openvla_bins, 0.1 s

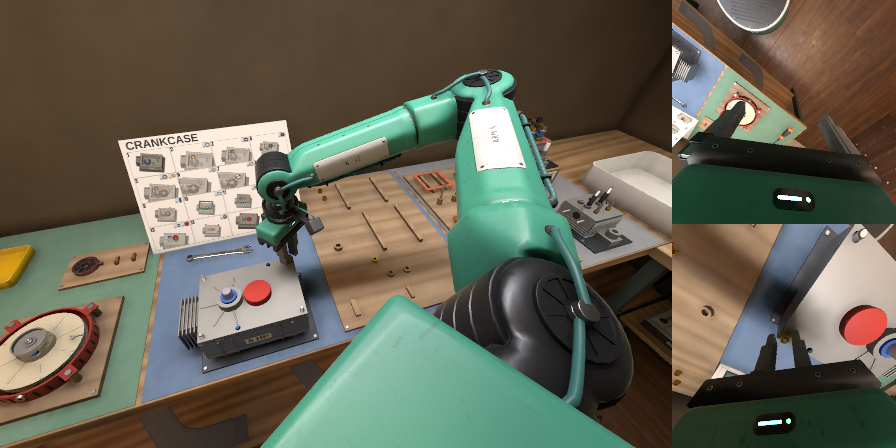R -107 70 661, 0 74 68, -50 59 -64, 22. L -517 156 76, 0 74 67, -66 51 -56, 110. Base. Head -49 42. Camera 596, 0 -74 -68

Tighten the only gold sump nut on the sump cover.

128 128 128 128 128 128 7 128 128 128 128 128 128 255 128 128 128 128 128
